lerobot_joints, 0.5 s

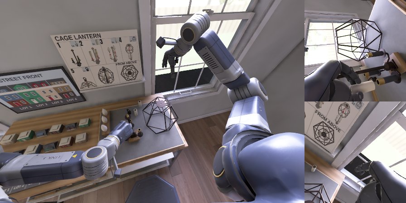R joints 46 89 -53 90 64 -97 34, 553 -241 414, 0 0 -100, 100 0 0, 96, tips 15 -12 123, 24 105 124, 6 106 125, -10 40 66, -21 39 59. L joints 41 73 -118 134 -1 -72 25, 400 61 206, 71 25 -66, -32 95 1, 17, tips 15 -30 125, 23 -60 126, 7 -63 126, -10 -43 56, -22 -42 51. Torso joints 641. Base. Camera 110 -23 702, 65 -19 -74, -28 -96 0
{"right_j1.pos": 45.9, "right_j2.pos": 88.8, "right_j3.pos": -53.5, "right_j4.pos": 90.4, "right_j5.pos": 64.1, "right_j6.pos": -97.2, "right_j7.pos": 34.1, "right_grip.pos": 100, "right_thumb_x.pos": 15.0, "right_thumb_y.pos": -12.3, "right_thumb_z.pos": 123.0, "right_index_x.pos": 23.7, "right_index_y.pos": 105.4, "right_index_z.pos": 124.3, "right_middle_x.pos": 6.1, "right_middle_y.pos": 106.3, "right_middle_z.pos": 125.3, "right_ring_x.pos": -10.1, "right_ring_y.pos": 39.8, "right_ring_z.pos": 66.3, "right_little_x.pos": -21.1, "right_little_y.pos": 38.7, "right_little_z.pos": 59.2, "left_j1.pos": 40.9, "left_j2.pos": 72.9, "left_j3.pos": -118.3, "left_j4.pos": 133.5, "left_j5.pos": -0.6, "left_j6.pos": -71.8, "left_j7.pos": 24.7, "left_grip.pos": 18, "left_thumb_x.pos": 15.3, "left_thumb_y.pos": -29.7, "left_thumb_z.pos": 124.5, "left_index_x.pos": 23.4, "left_index_y.pos": -60.4, "left_index_z.pos": 125.7, "left_middle_x.pos": 6.9, "left_middle_y.pos": -62.9, "left_middle_z.pos": 125.6, "left_ring_x.pos": -10.4, "left_ring_y.pos": -42.6, "left_ring_z.pos": 55.8, "left_little_x.pos": -22.0, "left_little_y.pos": -41.8, "left_little_z.pos": 50.7, "t1.pos": 641.4, "forward.pos": 0.0, "left.pos": 0.0, "turn_left.pos": 0.0}

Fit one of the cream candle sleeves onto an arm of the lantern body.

{"right_j1.pos": 46.0, "right_j2.pos": 88.8, "right_j3.pos": -53.4, "right_j4.pos": 90.4, "right_j5.pos": 64.1, "right_j6.pos": -97.2, "right_j7.pos": 34.1, "right_grip.pos": 100, "right_thumb_x.pos": 14.9, "right_thumb_y.pos": -12.0, "right_thumb_z.pos": 123.1, "right_index_x.pos": 23.1, "right_index_y.pos": 105.6, "right_index_z.pos": 124.3, "right_middle_x.pos": 5.9, "right_middle_y.pos": 106.3, "right_middle_z.pos": 125.3, "right_ring_x.pos": -10.2, "right_ring_y.pos": 40.1, "right_ring_z.pos": 65.7, "right_little_x.pos": -20.7, "right_little_y.pos": 38.7, "right_little_z.pos": 59.3, "left_j1.pos": 41.3, "left_j2.pos": 71.3, "left_j3.pos": -120.6, "left_j4.pos": 132.5, "left_j5.pos": -3.7, "left_j6.pos": -71.2, "left_j7.pos": 25.6, "left_grip.pos": 2, "left_thumb_x.pos": 16.3, "left_thumb_y.pos": -44.0, "left_thumb_z.pos": 120.5, "left_index_x.pos": 22.4, "left_index_y.pos": -54.3, "left_index_z.pos": 123.7, "left_middle_x.pos": 6.4, "left_middle_y.pos": -55.1, "left_middle_z.pos": 122.6, "left_ring_x.pos": -10.6, "left_ring_y.pos": -42.8, "left_ring_z.pos": 55.6, "left_little_x.pos": -21.2, "left_little_y.pos": -41.0, "left_little_z.pos": 51.4, "t1.pos": 641.4, "forward.pos": 0.0, "left.pos": 0.0, "turn_left.pos": 0.0}
